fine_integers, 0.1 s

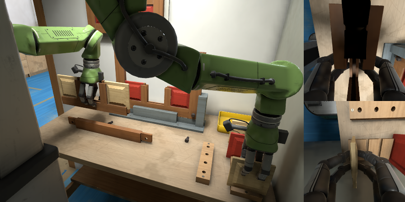R 249 -449 87, 0 0 -100, 100 -1 0, 9, tips 19 -13 145, 18 12 146, -18 12 146, -18 -13 146. L 382 147 139, -1 9 -100, 100 -2 -1, 15, tips 18 15 146, 18 -16 146, -18 -16 146, -18 15 146. Base. Camera -221 -331 470, 86 31 -41, 34 -94 1
24871,-44859,8733,22240,22127,18,918,1857,-1322,14517,1842,1196,14582,-1842,1201,14572,-1842,-1320,14559,38209,14667,13896,-21911,-21532,-893,1504,1803,1462,14569,1842,-1643,14566,-1842,-1595,14589,-1842,1527,14583,0,0,0

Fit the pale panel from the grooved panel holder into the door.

25257,-44920,11866,22250,22124,29,0,1854,1242,13016,1842,-2575,12125,-1842,-2641,12104,-1842,2473,12096,38193,14683,14003,-21914,-21535,-896,16,1766,-1443,12868,1942,2252,12170,-1742,2408,12186,-1742,-2170,12380,-17,4,1
